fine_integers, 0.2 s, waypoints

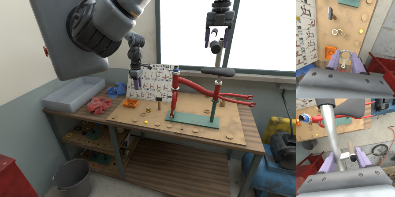R 514 -240 539, 0 0 -100, 64 -77 1, 61. L 337 172 238, 1 0 -100, -76 -64 0, 37. Base. Camera -79 -694 698, 42 75 -50, 85 -52 -6
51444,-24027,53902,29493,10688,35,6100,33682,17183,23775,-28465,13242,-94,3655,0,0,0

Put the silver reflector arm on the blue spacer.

51542,-23949,54072,29557,10675,4,5100,35802,14993,33143,-28499,13271,39,2656,12,18,-2
